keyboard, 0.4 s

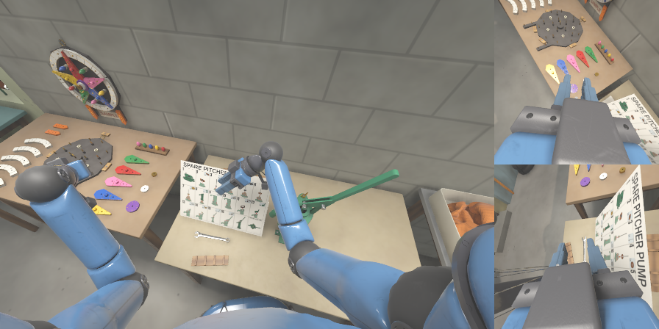R -92 609 396, -75 65 -12, 4 23 97, 40. L -510 484 365, -44 65 63, 82 0 58, 24. Base. Camera 955, 0 78 63, 100 0 0

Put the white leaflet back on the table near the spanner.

R> a31 r8 s87 i12 q5 j5
